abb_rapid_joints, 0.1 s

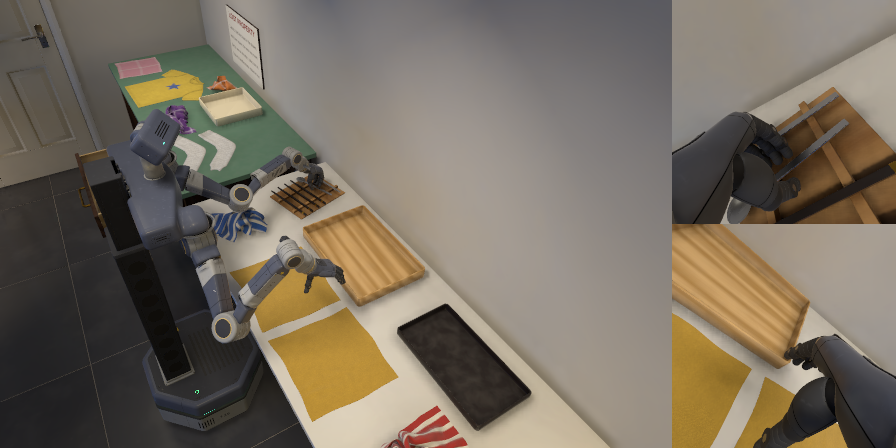R joints 88 61 -48 104 67 -97 -5, 401 -458 952, 0 0 -100, 100 0 0, 96, tips 15 -12 123, 21 106 124, 4 106 125, -13 107 122, -28 104 102. L joints -28 69 62 52 -55 -60 -1, 712 178 830, 0 0 -100, -97 -26 0, 24, tips 15 -27 125, 21 -67 125, 4 -67 125, -13 -67 122, -28 -68 109. Torso joints 486. Base. Camera -98 -1405 2159, 38 65 -66, 87 -50 0
T_ROB_R: MoveAbsJ [88.1,60.7,-47.5,104.3,66.8,-96.9,-4.7], vmax, fine, tool0;
T_ROB_R: g_MoveTo 96.0;
T_ROB_R: Set_thumb [14.9,-12.0,123.1];
T_ROB_R: Set_index [21.1,105.6,124.2];
T_ROB_R: Set_middle [3.9,106.3,125.3];
T_ROB_R: Set_ring [-12.6,106.7,121.6];
T_ROB_R: Set_little [-28.2,104.3,102.2];
T_ROB_L: MoveAbsJ [-27.9,69.0,61.8,51.8,-54.9,-60.1,-1.5], vmax, fine, tool0;
T_ROB_L: g_MoveTo 24.2;
T_ROB_L: Set_thumb [14.9,-27.5,124.6];
T_ROB_L: Set_index [21.0,-66.7,125.3];
T_ROB_L: Set_middle [3.5,-66.6,125.3];
T_ROB_L: Set_ring [-12.7,-66.7,122.0];
T_ROB_L: Set_little [-28.0,-68.4,109.1];
Set_torso [485.6];
Set_base [0.0,0.0,0.0];

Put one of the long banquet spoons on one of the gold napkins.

T_ROB_L: MoveAbsJ [-28.3,69.7,61.2,53.0,-56.3,-61.8,0.3], vmax, fine, tool0;
T_ROB_L: g_MoveTo 24.5;
T_ROB_L: Set_thumb [15.3,-27.7,124.3];
T_ROB_L: Set_index [21.1,-66.5,125.2];
T_ROB_L: Set_middle [3.6,-66.2,125.9];
T_ROB_L: Set_ring [-12.7,-66.8,122.0];
T_ROB_L: Set_little [-28.0,-68.6,109.1];
